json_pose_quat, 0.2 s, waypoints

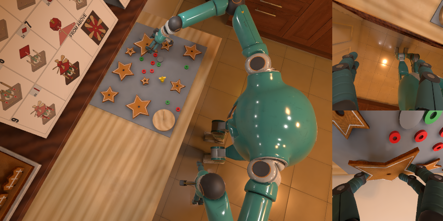R 619 -444 83, 60 -4 -80, 12 99 4, 73, tips 0 -50 145, 12 48 144, -12 32 143. L 325 296 229, 0 1 -100, 0 -100 -1, 126, tips 0 75 145, 12 -74 147, -12 -74 147. Base. Camera 468 273 1058, 1 -31 -95, -100 -10 2
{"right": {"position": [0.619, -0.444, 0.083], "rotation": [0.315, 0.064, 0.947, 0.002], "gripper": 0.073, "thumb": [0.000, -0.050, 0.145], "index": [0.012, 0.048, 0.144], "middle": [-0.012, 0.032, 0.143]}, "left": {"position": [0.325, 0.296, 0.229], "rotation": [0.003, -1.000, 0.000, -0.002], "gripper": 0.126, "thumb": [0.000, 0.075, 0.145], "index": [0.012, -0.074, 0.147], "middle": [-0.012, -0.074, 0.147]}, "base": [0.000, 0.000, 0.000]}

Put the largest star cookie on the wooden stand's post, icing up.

{"right": {"position": [0.602, -0.396, 0.102], "rotation": [0.314, -0.011, 0.949, 0.026], "gripper": 0.058, "thumb": [0.000, -0.038, 0.145], "index": [0.012, 0.030, 0.143]}}
